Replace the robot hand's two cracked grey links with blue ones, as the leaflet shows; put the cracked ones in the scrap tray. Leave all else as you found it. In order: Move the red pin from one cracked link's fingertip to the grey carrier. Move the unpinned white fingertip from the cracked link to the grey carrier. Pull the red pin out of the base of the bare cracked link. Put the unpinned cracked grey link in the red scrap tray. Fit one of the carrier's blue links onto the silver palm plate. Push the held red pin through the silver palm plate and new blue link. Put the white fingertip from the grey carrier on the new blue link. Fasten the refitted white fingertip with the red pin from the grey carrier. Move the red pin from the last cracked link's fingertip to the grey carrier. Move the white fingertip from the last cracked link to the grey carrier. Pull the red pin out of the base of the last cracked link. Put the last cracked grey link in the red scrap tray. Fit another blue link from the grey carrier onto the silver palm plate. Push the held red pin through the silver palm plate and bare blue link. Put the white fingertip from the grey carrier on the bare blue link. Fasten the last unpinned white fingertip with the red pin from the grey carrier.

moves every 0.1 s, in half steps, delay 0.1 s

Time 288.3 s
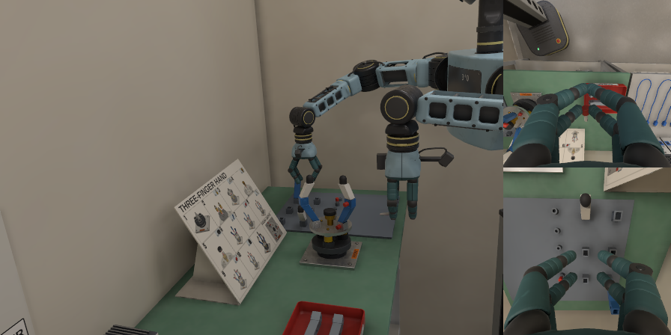C517 R535633627499600498406499534029t519477631i519523631m481522631r481477631e600553662 L567599464501600500465500406000t519505630i519495630m481486631r481509631e633549427

hold
hold
hold
R500494525
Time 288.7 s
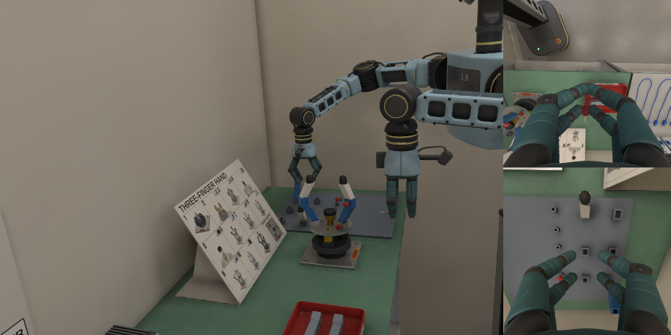C517 R535633628499600498406500534029t519477631i519523631m481522631r481477631e600553662 L567598465501600500465500406000t519505630i519495630m481486631r481509631e633549427

R496492557498498499500
R491496597
R489504623497496497500
R489510640
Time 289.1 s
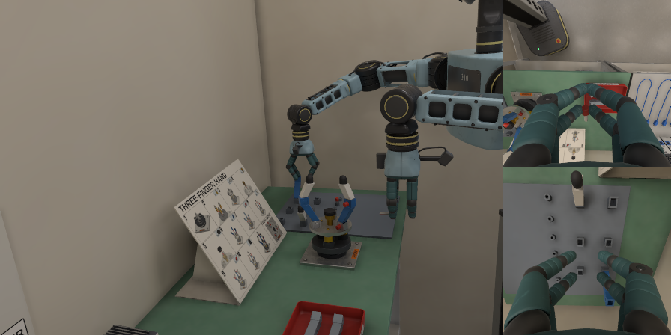C517 R533632638499600497406500533029t519477631i519523631m481522631r481477631e602554664 L567599465501600500465500406000t519505630i519495630m481486631r481509631e633549427

R489518644499498498500e500516500
R492522632502500501500e495512495
R496526613503504503500
R499530574505504503500
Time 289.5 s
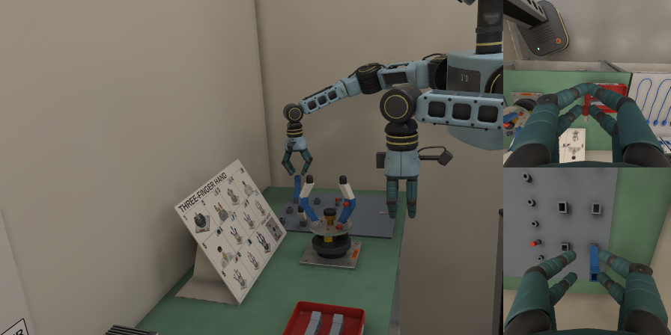C517 R531635660501600495405503532029t519477631i519523631m481522631r481477631e604556665 L567599465501600500465500406000t519505630i519495630m481486631r481509631e633550427

R500532539505504503500
R502522515505502503500
R503512505
hold
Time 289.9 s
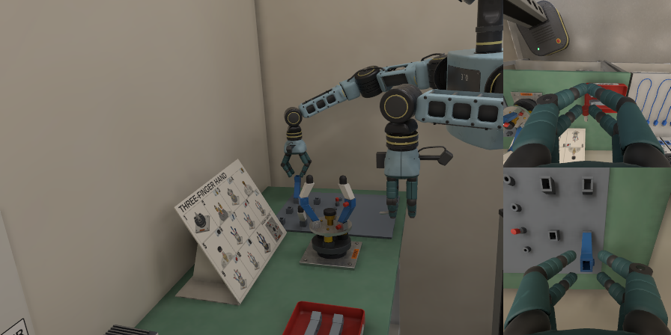C517 R531641670499600498406500534029t519477631i519523631m481522631r481477631e603559663 L567599465501600500465500406000t519505630i519495630m481486631r481509631e633549427

hold
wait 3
R501498498
hold
hold
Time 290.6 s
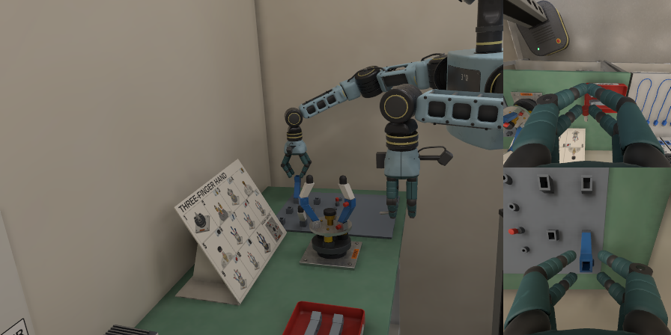C517 R531641670499600498406499535029t519477631i519523631m481522631r481477631e603559664 L567599465501600500465500406000t519505630i519495630m481486631r481509631e633549427

hold
R505516497
R505534497
R505548497
R505554497
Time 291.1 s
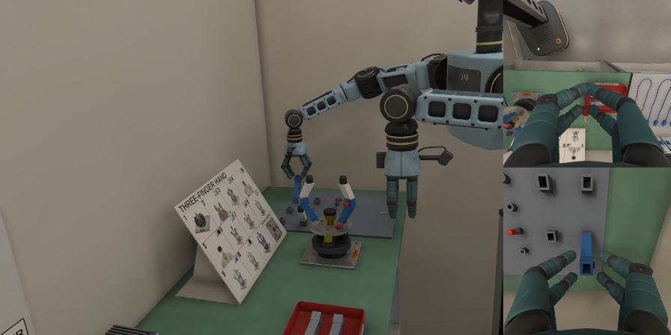C517 R531644669499600498406500535029t519477631i519523631m481522631r481477631e603560663 L567599465501600500465500406000t519505630i519495630m481486631r481509631e633549427

R505556497
R503556497
R502552499
R502544499
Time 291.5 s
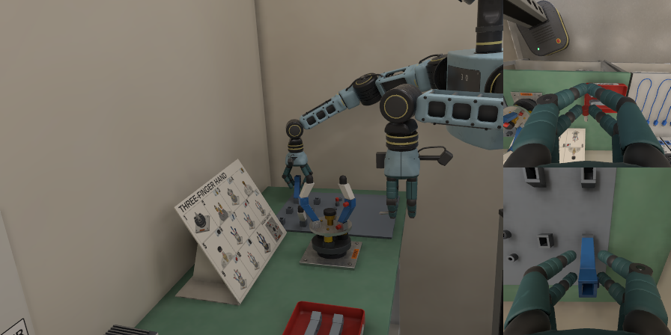C517 R531653669499600498406500535029t519477631i519523631m481522631r481477631e600566659 L567599465501600500465500406000t519505630i519495630m481486631r481509631e633549427

R502528499
hold
hold
hold
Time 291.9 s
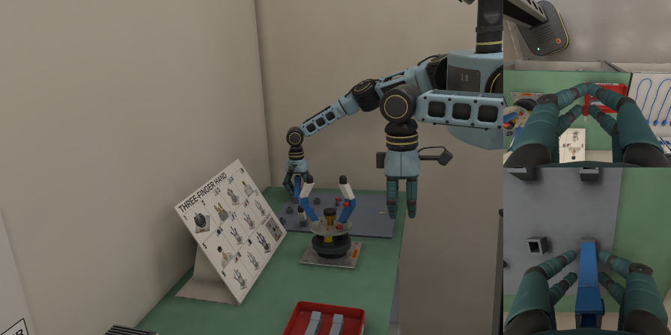C517 R531659669499600498406500535029t519477631i519523631m481522631r481477631e599570656 L567599465501600500465500406000t519505630i519495630m481486631r481509631e633549427

Rt500505500i500495500m500495500r500505500
Ri500490500r500511500
Rt500505500i500493500m500495500
Rt500505500i500495500m500495500r500505500
Rt500505500i500501500m500495500r500503500
